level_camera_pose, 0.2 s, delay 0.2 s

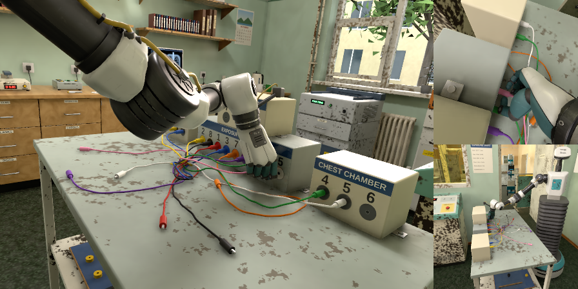R 135 271 731, 7 84 53, 48 44 -76, 11, tips 17 29 106, 17 65 108, 6 44 74, -10 41 65, -22 39 59. Base. Camera 1109, 2 27 96, 100 -8 0
R534568433507584553548544424011t500500500i500500500m500500500r500500500l500500500 B500500500

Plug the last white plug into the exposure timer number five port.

R532560428500585553560542432011m500500501r500500501l501500501
